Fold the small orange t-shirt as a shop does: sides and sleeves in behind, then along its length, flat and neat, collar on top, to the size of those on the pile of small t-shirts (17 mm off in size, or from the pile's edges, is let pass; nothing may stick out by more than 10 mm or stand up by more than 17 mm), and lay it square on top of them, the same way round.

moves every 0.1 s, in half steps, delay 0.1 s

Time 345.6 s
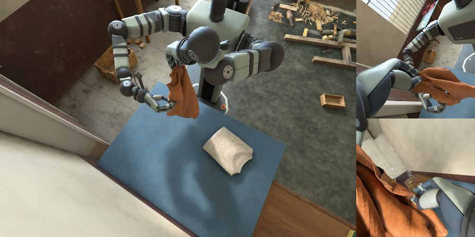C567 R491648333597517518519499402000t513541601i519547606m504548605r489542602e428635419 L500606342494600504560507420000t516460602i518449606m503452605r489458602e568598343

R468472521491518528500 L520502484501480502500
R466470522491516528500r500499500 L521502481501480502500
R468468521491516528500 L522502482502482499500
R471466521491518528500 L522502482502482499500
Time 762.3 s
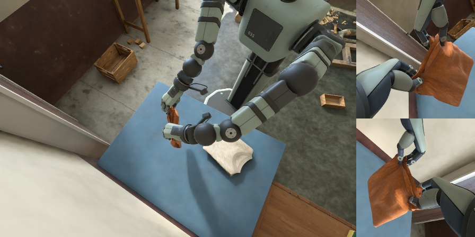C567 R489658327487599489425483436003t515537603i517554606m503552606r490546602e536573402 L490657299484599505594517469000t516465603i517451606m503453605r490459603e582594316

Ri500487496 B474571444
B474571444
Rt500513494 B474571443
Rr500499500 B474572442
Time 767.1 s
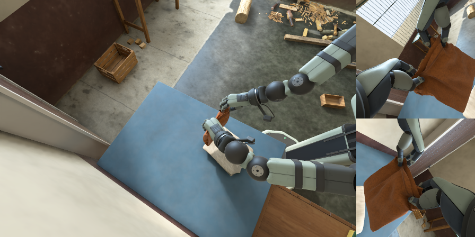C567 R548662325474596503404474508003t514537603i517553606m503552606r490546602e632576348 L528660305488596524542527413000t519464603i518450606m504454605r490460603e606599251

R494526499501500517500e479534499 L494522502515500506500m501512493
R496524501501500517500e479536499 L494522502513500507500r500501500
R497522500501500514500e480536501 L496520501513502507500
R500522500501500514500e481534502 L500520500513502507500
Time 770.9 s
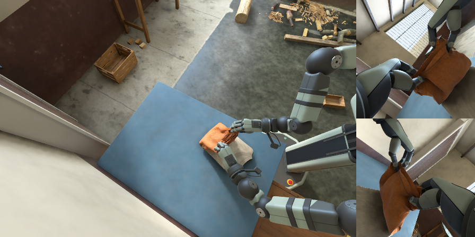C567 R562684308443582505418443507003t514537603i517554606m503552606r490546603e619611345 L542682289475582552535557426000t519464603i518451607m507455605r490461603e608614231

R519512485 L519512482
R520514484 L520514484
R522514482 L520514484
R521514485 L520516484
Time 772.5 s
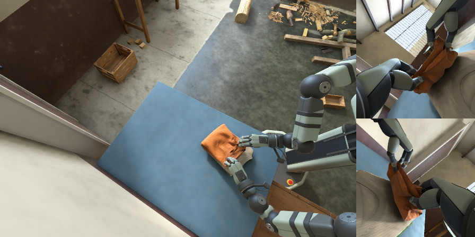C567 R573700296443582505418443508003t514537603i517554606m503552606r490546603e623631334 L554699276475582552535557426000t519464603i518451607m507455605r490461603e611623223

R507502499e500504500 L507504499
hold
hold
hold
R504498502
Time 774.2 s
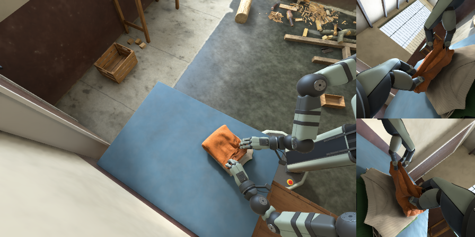C567 R576703294450586504414450508003t514537603i517554606m503552606r490546603e623634337 L557702273478586545537550422000t519464603i518451607m507455605r490461603e611621223

R509506498499500493500e498502507 L507506497493500498500
R507506497e499506506 L507508497494500499500
R507506497499500496500e501510507 L509508495496500498500
R507506497499500496500e501508507 L509506495496500498500
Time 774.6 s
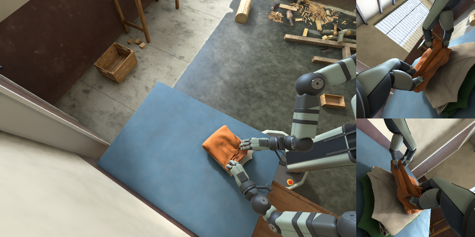C567 R577705293454589504411454508003t514537603i517554606m503552606r490546603e623635339 L558704272480589541538546420000t519464603i518451607m507455605r490461603e610619224

R509506498499500496500e499506506 L509506495496500498500
R507506499499500496500e499504506 L509506498495500497500
R507506499499500496500e501508507 L507506499495500497500
R506504498499500496500e501506507 L504502499496500498500
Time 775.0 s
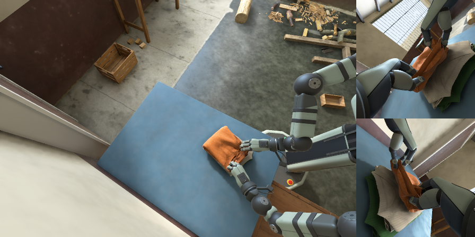C567 R578707292457590504410457508003t514537603i517554606m503552606r490546602e623637340 L559706271482590539539543418000t519464603i518451607m507455605r490461603e610619224

Re501504504 L504500499497500500500
hold
R504498502
hold
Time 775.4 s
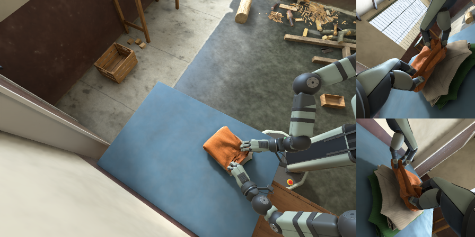C567 R578707291459591503409459509003t514537603i517554606m503551606r490546602e623639341 L560707270482591537539541418000t519464603i518451607m507455605r490461603e610618225

hold
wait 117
R504498502500506497500
R506500501499512496500e509522492 L503500500497500500500
R506502501499514496500 L504502499496500498500
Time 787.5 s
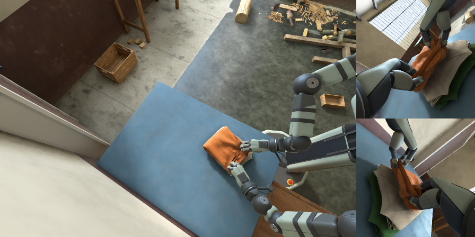C567 R578707291460592504409460511004t514537603i517554606m503551606r490546602e623639341 L560707270482591537539541418000t519464603i518451607m507455605r490461603e610618224

R507504502499514496500t501515493i500486495e514530492 L504504499496500498500
R508502504499514498500t501514493 L504504499496500498500
R510504502497514497500t501517492i499485495m501492497e517530492 L506504498496500498500
R510504500499514496500t502521489i499483493m501491496e519536495 L506502498496500498500
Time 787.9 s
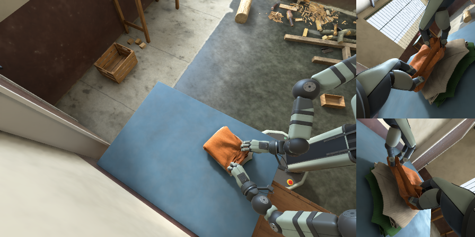C567 R579708292463593508410462520004t514536603i518553606m503551606r490546602e626645339 L560708270484593534540538416000t519464603i518451607m507455605r490461603e610618225

R510504502499516496500t502524486i499481492m500490495e521544501 L506504498496500498500
R508504507500516497500t503528484i499479491m500489495e520536499 L504504499496500498500
R508504507500514497500t504530481i497477490m500488495e515524493 L503502500496500498500
R507502502500508497500t504532479i495477489m501487494e508510491 L503500500
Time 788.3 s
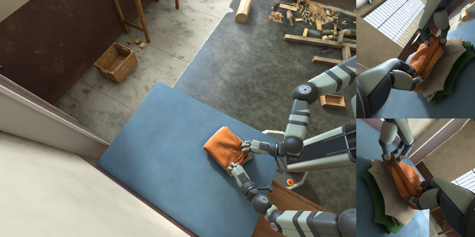C567 R579709292466593511412464530003t515536603i524552605m503551606r490546603e630653338 L561709269485594532540535416000t519464603i518451607m507455605r490461603e610617226

Ri492478490
hold
Ri497476489
Rt504532479
hold
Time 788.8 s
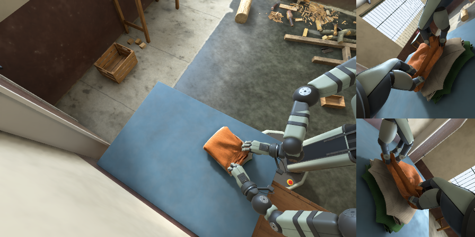C567 R580709292467594512412465532003t514537603i519553606m504551606r490546603e631655337 L561709269485594531540535415000t520464603i518451607m507455605r490461603e610617226

hold
Ri497475489
hold
Rm500486494
Rr500499500
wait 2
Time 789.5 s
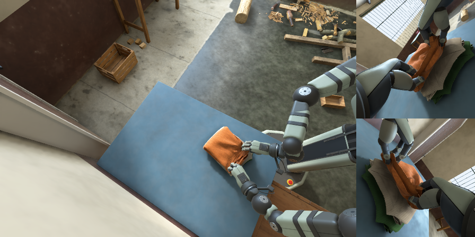C567 R580709292467594512412465532002t514537603i517553606m503551606r490545603e631655337 L561709269485594531540535415000t520464603i518451607m507455605r490461603e610617226

R504500505499502498500
R504502505498502494500 L504500502496500498500
R504502505497500490500 L504502502489500496500
R504502505496500488500e496498514 L503502503488500494500
R504504505496500488500 L503502500488500494500t499468480i497526488m497512494
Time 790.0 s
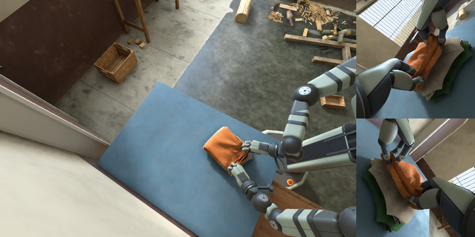C567 R580709292471595510411469533002t514537603i517553606m503551606r490545603e631655338 L561709269487595527541530414000t520464603i518451607m507455605r490461603e609615227

R505506503497500490500t503524486i499479491m501489495e499504511 L503502500491500495500t498475486i498522490m497509495r500498500
R507506502498500491500t500507497i500489497m501495498r500503500 L504502499492500496500t495491497i499511496m496504498r500494500
R507506502498500491500t499493501i502496499m501499499r500506500 L504502499493500498500t493506501i499500498m497496499r500492500
R505506503498500491500t498492502m501499500e502506509 L503502497493500498500t493504501i500503498m498499499r500493500
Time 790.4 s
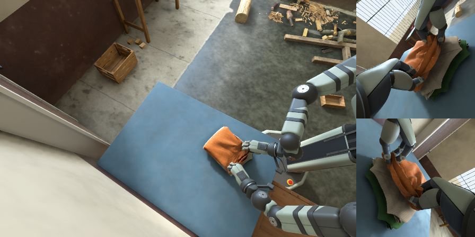C567 R580709292477597508409475533004t514535603i515554606m503551606r490546602e631655340 L561710269490597522542524412000t519465603i518450607m504454606r490458602e608613230

R507504502497500493500t498490501i502498499m500502499r500506500 L502502499493500498500t493508501i500500498m499496499r500490500
R507504502497500493500t498494500i501496499m500501499r500502500 L500500497493500498500t495505501i500501499m499498500r500492499
R507504499497500493500t498492499i501499499m500505499r500504500e502506506 L502500496493498498500t496507500i499497499m499494500r500490499
R509504498498500491500t498496499i500497499m500502500r500502500e505510506 L505500496495498497500t498504500i499499499m499497500r500493500
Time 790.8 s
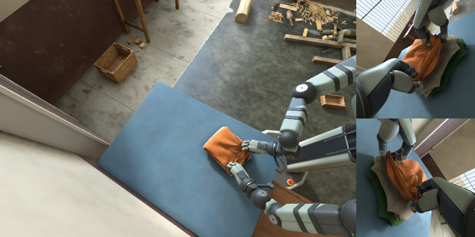C567 R581710292481598507408480534016t513525605i518555606m503552605r490552603e631657341 L562710268492598517542519411012t511473605i518449605m503448605r490449601e608611231

R512504498498500491500t499494499i500500499m500504500r500505500e507512505 L505498496495500497500t501504499i499496499m500495499r500491500
R512504498497500493500t500499500i500500499m500503501e505510503 L503498495493500498500t502500500m500498500r500494501
R513504497498500494500t501499501i500501499m500505501r500505500e506510501 L505498493493500498500t502503500i500495500m500496500r500492500
R513502497498500494500t501499500i500500499r500504500e507510499 L508498494495500497500i500496500
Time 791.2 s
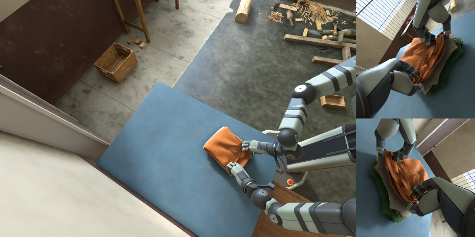C567 R582710291485599505408485535026t512520604i518560605m503557605r490557603e633659341 L562710267494599513543515411021t512477604i517444604m503442605r489441601e608609232

R515502496497500493500t501498500i500501499m500505500r500504500e507510499 L508498494495500497500t501506500i500493500m500494499r501492500
R515502496497498493500i499498499e508510501 L507500492493500498500t500503500i500496500m500498499r501496501
R515502496498498491500t500496500i499500499m500505499r500504500e507510499 L507498492493500498500t500505500i500495500m500496499r501494501
R515502496499500493500i499498500m500504499e507508499 L508498494
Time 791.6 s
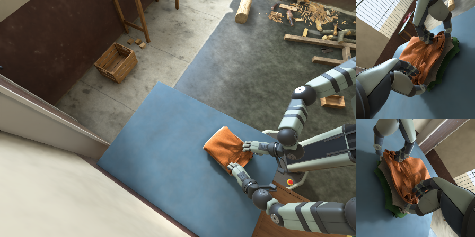C567 R584710290490599503407489535033t513518604i518565605m503563605r490561603e635662341 L564710265496599509543510410032t512481605i518436605m503435605r490434602e608607233

R515502496498500494500t500495500i499499500m500505499r500504500e507508499 L508498494495500497500t500506500i500495500m500496499r500494500
R513502497497500493500m500504500e507508502 L508500494493500498500
R509502498e508514509
Ri499494500e507516518 Li500500501m499502500r500499500
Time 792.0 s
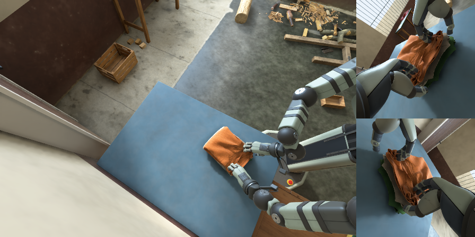C567 R586709289494600502407494535044t512513604i518570605m503569605r490566603e637664341 L565710263497600505543506410044t512487605i518430605m504430605r490429602e608605234

Rm501499500e506516521 Li500502501m499503500r500501500
Ri499493500m501498500e505512522 Li500503501m499504500r500502501
Ri500492500e505512522 Li500503500m499504500r500502501
Ri500492500m500497500 Li499503500m499504500r500502501
